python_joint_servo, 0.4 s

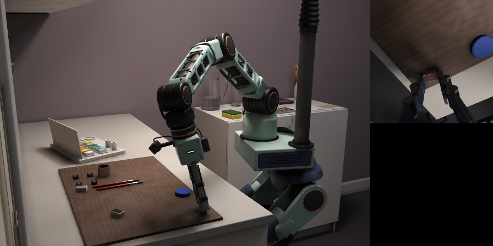R joints -41 51 21 63 -5 76 58, 352 499 40, -24 0 -97, 0 -100 0, 29. Torso joints 227. Base. Camera 534 1446 482, -14 -96 -24, -99 15 -1
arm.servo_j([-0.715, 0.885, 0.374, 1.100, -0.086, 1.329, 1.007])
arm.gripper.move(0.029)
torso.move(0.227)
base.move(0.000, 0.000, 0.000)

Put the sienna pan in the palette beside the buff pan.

arm.servo_j([-0.673, 0.827, 0.383, 1.122, -0.092, 1.373, 0.933])
arm.gripper.move(0.019)
